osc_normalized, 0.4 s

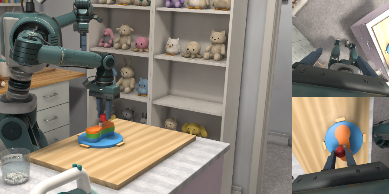R 317 -407 124, 0 0 -100, -76 65 0, 28. L 263 118 316, 0 0 -100, 0 -100 0, 110. Base. Camera 166 -1948 585, 19 95 -24, 98 -19 3

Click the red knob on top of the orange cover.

[-0.063, 0.055, -0.006, 0.000, 0.000, 0.000, 0.99, 0.000, 0.000, 0.000, 0.000, 0.000, 0.000, -1.00, 0.000, 0.000, 0.000]
